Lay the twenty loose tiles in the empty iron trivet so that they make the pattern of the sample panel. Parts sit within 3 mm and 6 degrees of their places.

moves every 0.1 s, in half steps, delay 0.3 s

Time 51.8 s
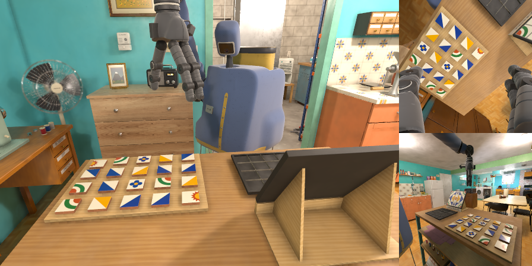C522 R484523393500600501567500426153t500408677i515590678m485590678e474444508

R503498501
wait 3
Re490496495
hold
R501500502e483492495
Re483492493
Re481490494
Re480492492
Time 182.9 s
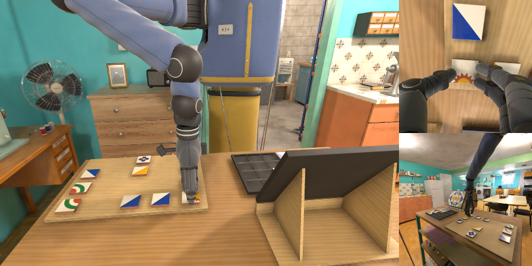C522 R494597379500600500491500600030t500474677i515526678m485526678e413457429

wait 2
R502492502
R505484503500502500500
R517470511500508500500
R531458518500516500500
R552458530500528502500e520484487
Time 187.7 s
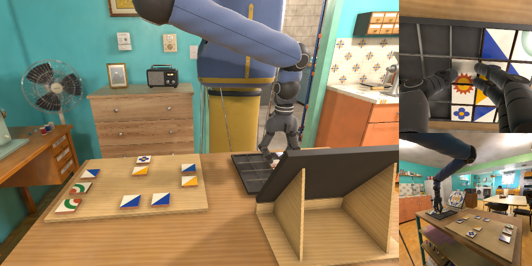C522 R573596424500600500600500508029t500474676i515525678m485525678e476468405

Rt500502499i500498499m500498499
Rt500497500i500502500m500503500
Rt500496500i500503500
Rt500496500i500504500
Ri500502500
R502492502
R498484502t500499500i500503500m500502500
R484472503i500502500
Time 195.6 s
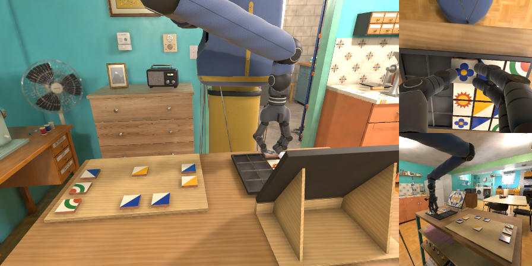C522 R572592438499600499600501509029t500474676i515525678m485524678e480463405

hold
R502502500
R502506500
R502508502
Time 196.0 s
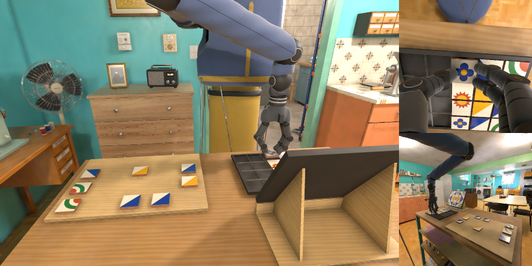C522 R572592438500600500600500509029t500474676i515525678m485524678e482461405

R502508502
R500508502
R500508502
R502506502
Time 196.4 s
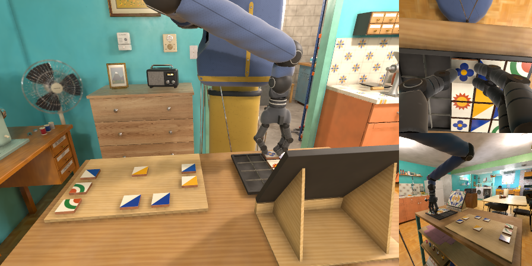C522 R572594438500600500600500509029t500474676i515525678m485524678e481462405

R503504503
R502502502
R502500502
hold
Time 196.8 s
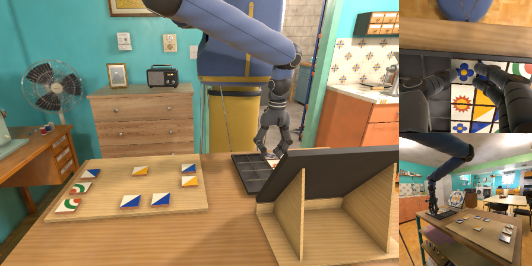C522 R572596438500600500600500509029t500474676i515525678m485524678e481464405

hold
Rt500513496i500491497m500490497
Rt500507498i500496499m500495499
Rt500499500i500501500m500501500
Rt500497500i500503500m500504500
Rt500496500i500504500
hold
R502496502t500497501
R502490502t500499501i500502501
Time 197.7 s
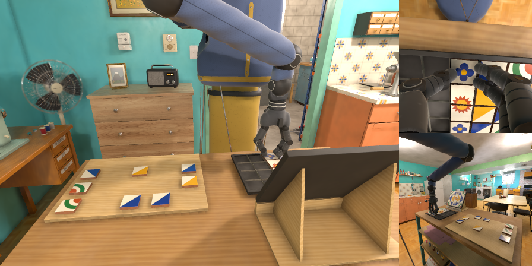C522 R572596438500600500600500509032t500472676i515526678m485526678e482464405

R492478500t500499500m500502500
R477466499
R454464496
R428468489e419468512
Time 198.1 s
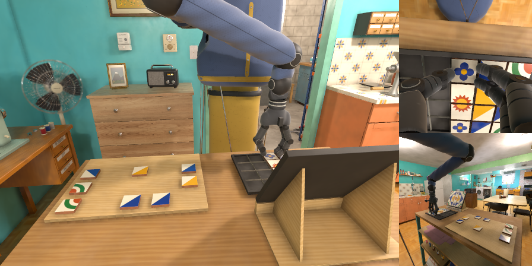C522 R572595438500600500600500509037t500469677i515529678m485528678e481464405

R405476486e394470519
R386484484e369474529
R375492483e363480538
R373496483e361484547
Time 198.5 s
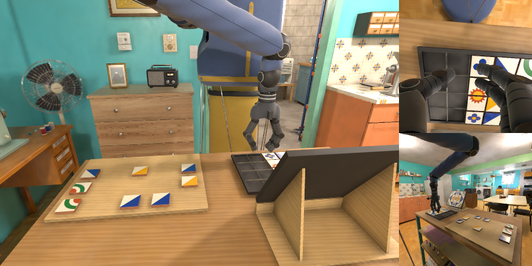C522 R559588436500600499600500509039t500469677i515529678m485529678e470457406

R375496482e363490557
R375498482e363490565
R375498482e370486572
R375496481e376484579
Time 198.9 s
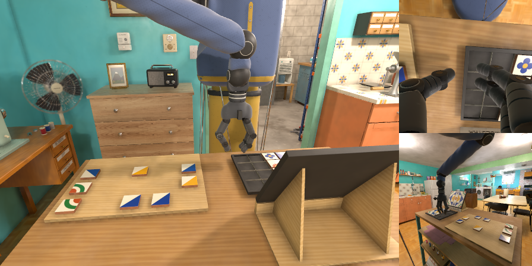C522 R531587432500600500600500509039t500469677i515529678m485529678e441452414

R375498482e380490586
R373498483e385494593
R375498481e396490595
R375498482e405490597
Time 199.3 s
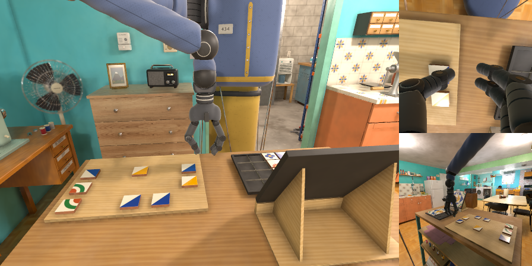C522 R506586428500600500600500509039t500469677i515529678m485529678e412449430

R375496482e411492599
R373498483e420496600
R375498481
R375498482
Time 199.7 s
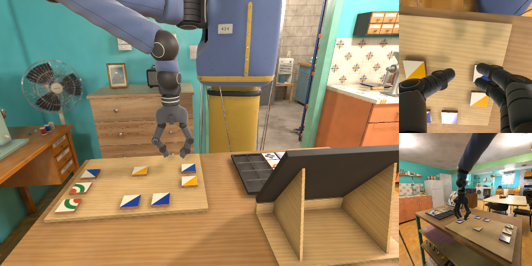C522 R474587424501600500600499509039t500469677i515529678m485529678e388447451

R375496482
R375496482e445540596
R377498482e451554593
R382502485
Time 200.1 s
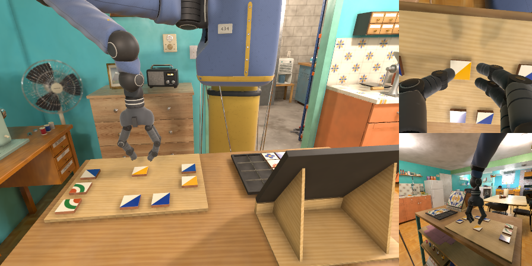C522 R446587419501600500600499509039t500469677i515529678m485529678e372446473

R398504486
R417506487
R436508489
R454508494
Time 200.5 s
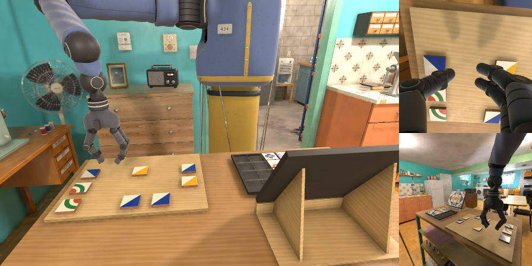C522 R418587415501600500600499509039t500469677i515529678m485529678e361454492

R471508496
R485506499
R496502501e502498498
hold
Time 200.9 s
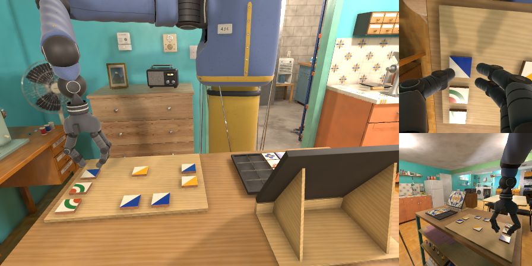C522 R405590413501600500600499509039t500469677i515529678m485529678e359455499

hold
hold
hold
R502508502
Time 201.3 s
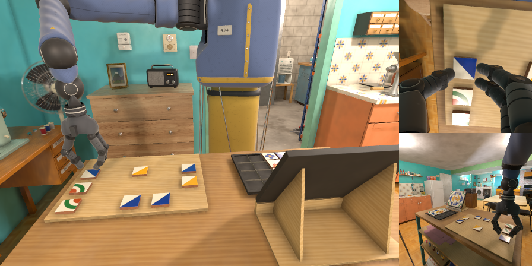C522 R403591413500600500600500509039t500469677i515529678m485529678e359455499

R502518500
R504520499
R502518502
R503512503
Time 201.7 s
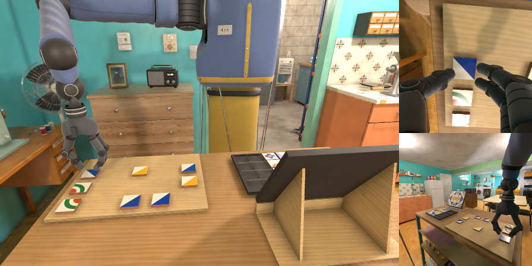C522 R403592413500600500600500509039t500469677i515529678m485529678e359456498

R503506503
R502502502
hold
Rt500504500i500495499m500496500
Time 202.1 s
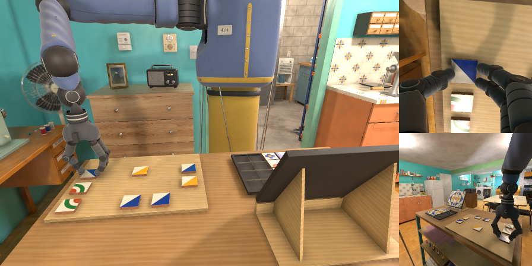C522 R404596413500600500600500509039t500469677i515529678m485529678e359458497

Rt500511500m500489500
Ri500499500
Rt500505499i500494499m500497499
Rt500509496i500490498m500493497
Rt500514494i500487497m500489496
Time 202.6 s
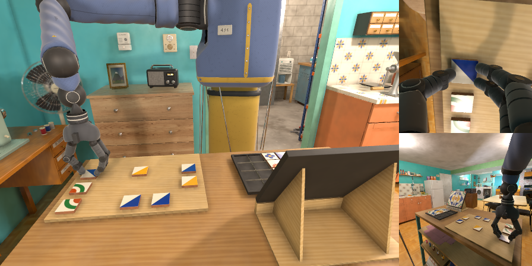C522 R404597412500600500600500509032t500473677i515527678m485526678e359458497

hold
hold
R503494503
R505484503
R518470500
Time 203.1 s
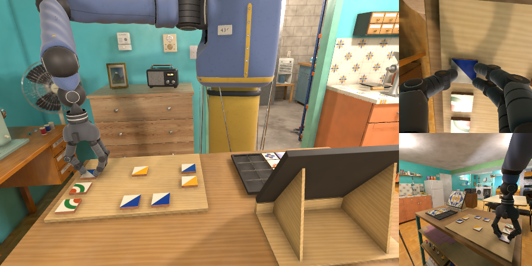C522 R404597412500600500600500509029t500474677i515525678m485525678e359458497

R538458498
R566458494e513484468
R590468490e521482448
R612478488e530488430
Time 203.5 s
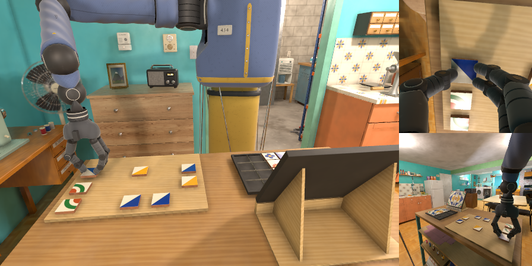C522 R405594412500600500600500509029t500474677i515525678m485525678e359457497

R628486486e537496418
R634492487e544502412
R635496489e552502409
R632496487
